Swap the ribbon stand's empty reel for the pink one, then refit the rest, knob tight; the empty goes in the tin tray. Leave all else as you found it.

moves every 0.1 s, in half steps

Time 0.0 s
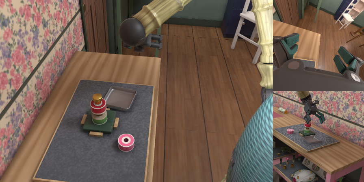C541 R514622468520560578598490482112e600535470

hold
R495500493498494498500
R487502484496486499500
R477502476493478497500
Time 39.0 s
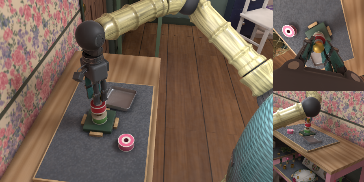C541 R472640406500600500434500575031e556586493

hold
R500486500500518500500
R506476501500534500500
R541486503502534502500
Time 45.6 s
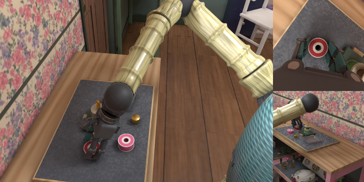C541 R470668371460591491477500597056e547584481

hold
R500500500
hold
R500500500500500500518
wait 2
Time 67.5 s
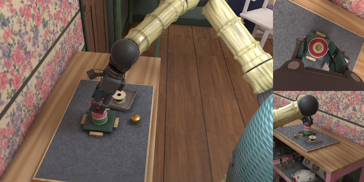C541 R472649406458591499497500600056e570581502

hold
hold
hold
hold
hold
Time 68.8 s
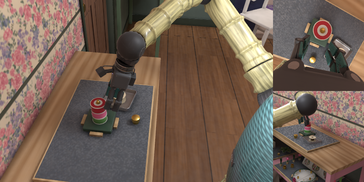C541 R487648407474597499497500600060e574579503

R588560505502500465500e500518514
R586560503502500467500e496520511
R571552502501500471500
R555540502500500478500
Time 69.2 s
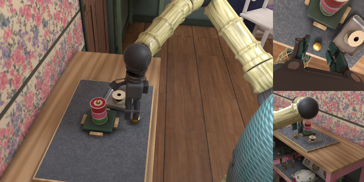C541 R504659408496600500497500600060e575583506

R531522503500500486500
R510508500501500494500
hold
hold
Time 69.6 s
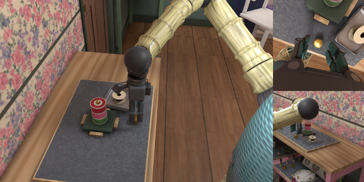C541 R506661408500600500497500600060e574583506

R502524500500500500488
R502546500
R500544500
R500528500e490516504
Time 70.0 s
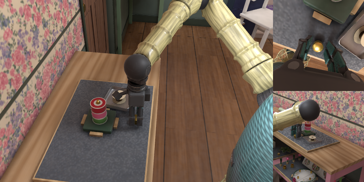C541 R506668408500600500497500600048e572586507

R502514498
R502506500
hold
R500500500500500500477
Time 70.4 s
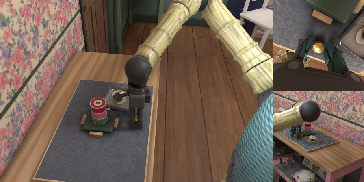C541 R507670408500600500497500600048e572587507

hold
R500500498
hold
hold
R500498500
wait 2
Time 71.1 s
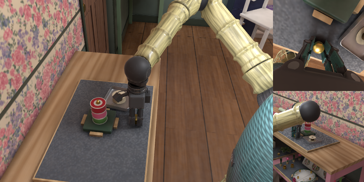C541 R506670408500600500497500600031e572587507

hold
hold
R500498498
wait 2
R500498500
hold
R500496500500498500500
R500482500500484500500
R498466498500470500500
R489442498500466500500
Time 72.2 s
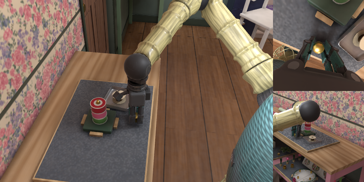C541 R506668408500600500489500599031e572586507

R477422498500470500500e503488493
R459418497500472500500e491490485
R446426495500472500500e480488477
R436436493500472500500e473488472
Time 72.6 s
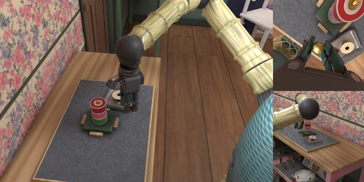C541 R498650408500600499464501593031e571584504

R430442494500472502500e468492469
R426448495502472502500e464496466
R422452495502472502500e459498465
R420466494500472502500e455504463
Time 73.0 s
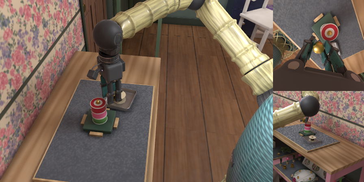C541 R482638407500600500444500583031e563583497

R424482493500476502500e457508465
R453504496500486502500
R485518497500494502500
R502514500
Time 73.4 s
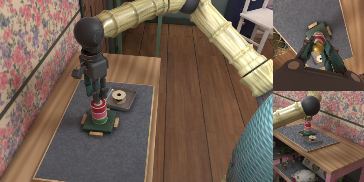C541 R472638406500600500435500576031e556585492

hold
hold
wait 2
R500500500
R500504500
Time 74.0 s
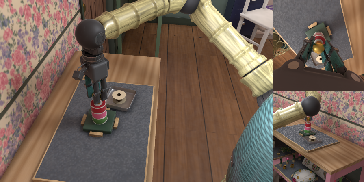C541 R472639406500600500435500576031e556585493

R500506500
R500506500
R500506500
R500506500
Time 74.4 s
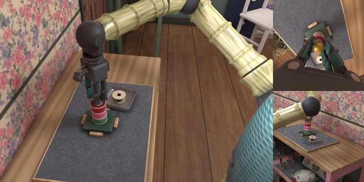C541 R472641406500600500435500576031e556586493

R500506500
R500506500
R500498500
hold
hold
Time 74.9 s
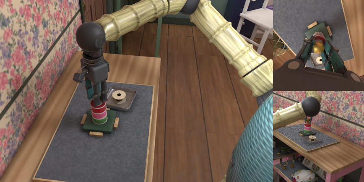C541 R472641406500600500435500576031e556586493

hold
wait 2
R500498500500544498500
R500498498500590498500e512468486
R500498498500606500500
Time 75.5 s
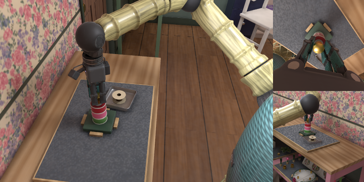C541 R472641406500600500472500596031e558582492

R500498500500606500500e515460481
R498498500500606498500
R498498500500606498500e514458477
R498498500500608500500
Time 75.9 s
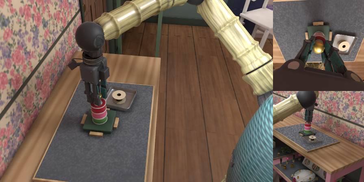C541 R472641406500600499550500587031e561573487

R498498500500608500500e516456473
R498498500502606500500
R498498500502606498500e516454467
R498498500502606498500
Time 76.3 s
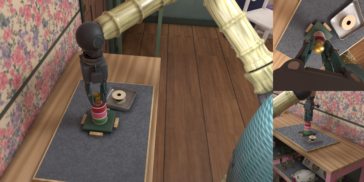C541 R472641406500600499597500524031e565564481

R498498500502606498500
R500498500502606500500e518452454
R500498500502606500500
R500498500500606498500
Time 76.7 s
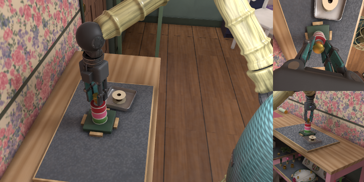C541 R472641406500600499585500447031e569553472

R500498500500606498500e518452442
R500498500502606498500
R500498500502606498500e518454432
R500498500502606498500
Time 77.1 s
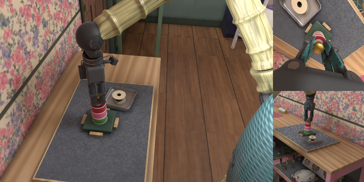C541 R472641406500600499521499402031e573543458

R500498500502606498500
R502498500502608500500e518462418
R502498500502608500500
R502498500502606498500
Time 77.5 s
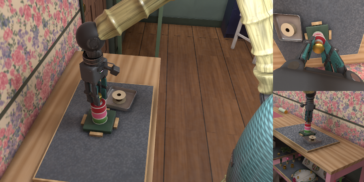C541 R472641406500600499452499413031e576535441

R502498498502606498500
R502500498502606498500e509478403
R502500498502606498500
R502500498502606498500
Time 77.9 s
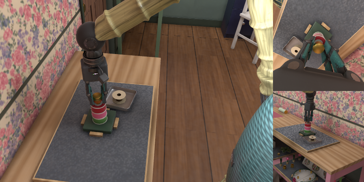C541 R472641406499600499401499484031e579530421

R502500498504606497500e504496396
R502500498502606498500
R502500498502598498500
R502498498502560498500
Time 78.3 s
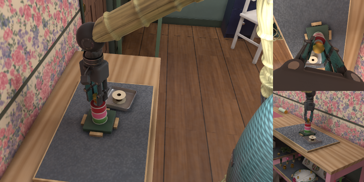C541 R472641406499600500416500555031e579530399

R502498498502520498500
hold
hold
R502500498500498500525e499498516
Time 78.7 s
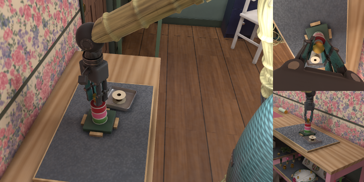C541 R472641406500600500419500558031e579531396

R502500498500494500500e500496535
R500500500500468500500e499496563
R498500502500442500500
R500500502498428500500
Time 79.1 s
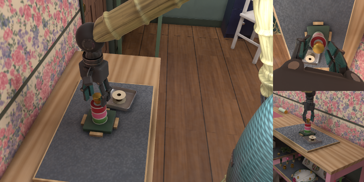C541 R472641406500600500405500532056e579530407

R500500500500412500500
R500500500500400500500e493508597
R500500500500398500500
R500500500500398500500
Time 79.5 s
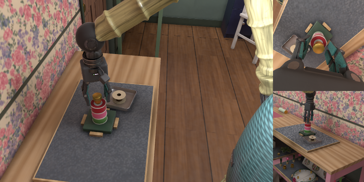C541 R472642406500600500409500459056e578531426

R500500498500396500500e488524595
R500500498500396500500
R500500502498398500500
R500500500498398500500e485536586
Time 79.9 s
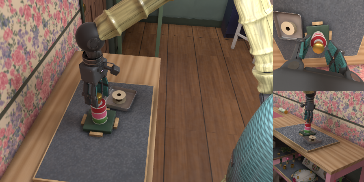C541 R472641406500600500464500407056e575537445

R500500498500396500500
R500500500500398502500
R500500498500404502500
R502500500500408500500
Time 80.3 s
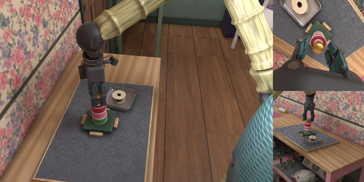C541 R472641406500600500530500405056e572545460

R500502500500404500500
R500500500500400500500
R500500500500398500500
R500500498500398500500e481548552
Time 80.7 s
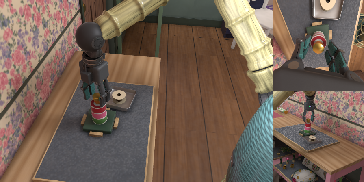C541 R472641406500600500591500459056e569553471

R500502500500396500500
R500500500500396500500
R500500498498396502500e483548542
R500500498498396502500
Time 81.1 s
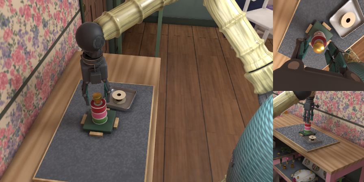C541 R472641406500600500593500536056e565564481

R500502502500398500500e482548534
R502500500500398500500
R500500498500396500500e482546525
R500500500500398502467
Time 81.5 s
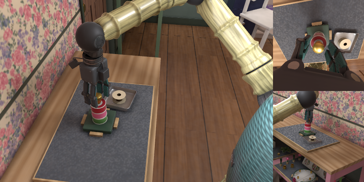C541 R472641406500600500541500591056e561574487

R500502500500432502500
hold
R502498498500530498500e501492494
R500500500500578498500
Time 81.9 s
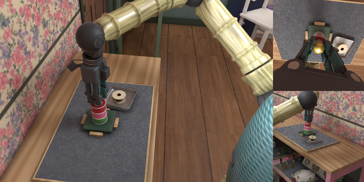C541 R472642406500600499538501593031e560576489

R500500500500600498500e514460477
R500500500502606498500e514460475
R500500500502606498500
R500500500502604498500
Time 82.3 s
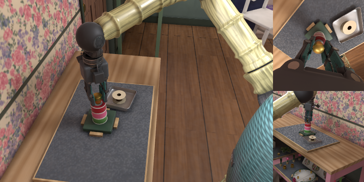C541 R472642406500600499592500538031e563567484

R500500500502604498500e516454465
R500500498502604498500
R500500498502604498500e517454456
R500500498502604498500
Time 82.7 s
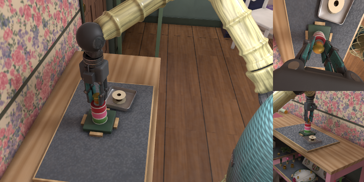C541 R472642406500600500592500462031e567557475

R500500498500604498500
R500500498500604498500e517454446
R500500498500604498500
R500500498500604498500e516456438
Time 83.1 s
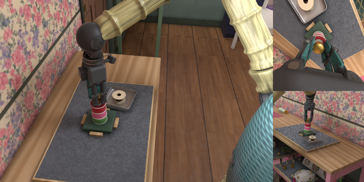C541 R472642406500600499538500407031e571547464

R500500498500604498500
R500500498500604498500
R500500498500604498500e515464422
R500500498502604498500
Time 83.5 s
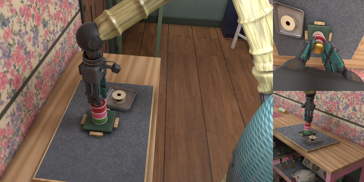C541 R472642406500600499461499408031e575538448

R500500498502604498500e514470416
R500500498502604498500
R500500500502604498500
R500500500502604498500e509480403
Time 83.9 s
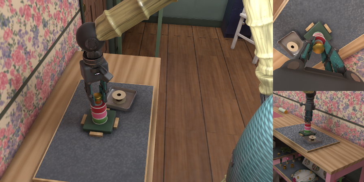C541 R472642406500600499407499463031e578532429

R500500498504602497500
R500500500504602497500e505492400
R500500500502604498500
R500500500502602498500
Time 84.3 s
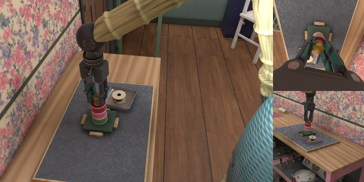C541 R472642406499600499408500539031e579530409

R500500500502568498500
R500500500502526498500
R500500500500504500500
hold
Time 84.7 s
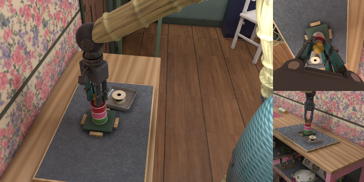C541 R472642406500600500419500558031e579530399

R500500500500498500525
Re500498514
R500500500500496500500e501496526
R500500500500464500500e499496551
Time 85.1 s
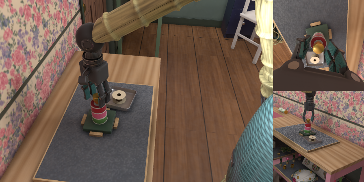C541 R472642406500600500418500557056e579530402

R500500500500422500500
R500500500500400500500
R500500500500396500500e495506600
R502498498500396500500
